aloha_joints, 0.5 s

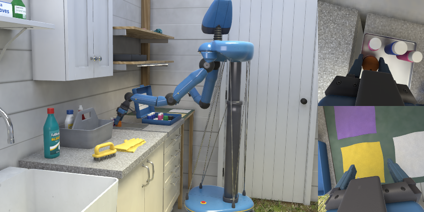R joints 43 10 119 18 -109 -33, 449 -465 112, 44 0 -90, 0 -100 0, 94. L joints 9 39 59 4 -73 -9, 747 302 39, 43 0 -90, 0 -100 0, 46. Torso joints 696. Base. Camera -253 2765 538, 26 -96 -14, -96 -26 1
[0.152, 0.683, 1.031, 0.074, -1.270, -0.159, 0.49, 0.743, 0.178, 2.082, 0.319, -1.903, -0.583, 1.00, 0.696, 0.000, 0.000, 0.000]

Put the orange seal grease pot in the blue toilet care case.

[0.132, 0.573, 1.331, 0.062, -1.459, -0.125, 0.43, 0.744, 0.177, 2.083, 0.320, -1.904, -0.583, 1.00, 0.696, 0.000, 0.000, 0.000]
